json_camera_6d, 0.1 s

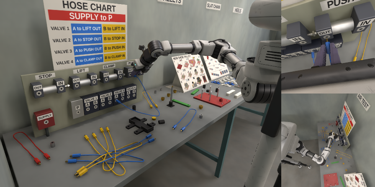R -36 -112 1026, -48 47 74, 74 -22 63, 12. Base. Camera 504, 2 -93 -36
{"arm": {"position": [-0.036, -0.112, 1.026], "rotation": [-0.462, -0.854, 0.241, 0.744, -0.224, 0.630], "gripper": 0.012}, "base": [0.000, 0.000, 0.000]}

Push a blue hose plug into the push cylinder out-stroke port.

{"arm": {"position": [-0.039, -0.114, 1.029], "rotation": [-0.458, -0.856, 0.238, 0.744, -0.223, 0.630], "gripper": 0.000}, "base": [0.000, 0.000, 0.000]}
